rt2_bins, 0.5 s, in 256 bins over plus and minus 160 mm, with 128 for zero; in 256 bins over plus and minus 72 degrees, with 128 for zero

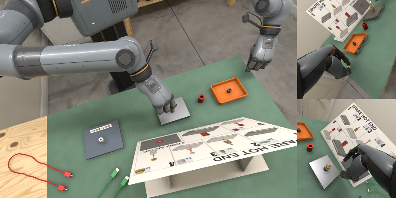R 567 -18 132, 5 1 -100, 98 17 6, 19, tips 16 22 124, 26 71 125, 6 44 75, -13 40 67. L 583 397 41, 3 -4 -100, -72 69 -5, 1, tips 17 -33 123, 24 -57 125, 6 -45 65, -14 -43 58. Base. Camera 782 -133 653, -45 14 -88, 50 86 -11

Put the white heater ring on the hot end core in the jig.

0 109 15 124 128 127 103 206 128 128 128 128 128 128 128 128 128 128 128 128 128 128 128 128 128 128 255 128 128 128 128 128 128 128 128 128 128 128 128 128 128 128
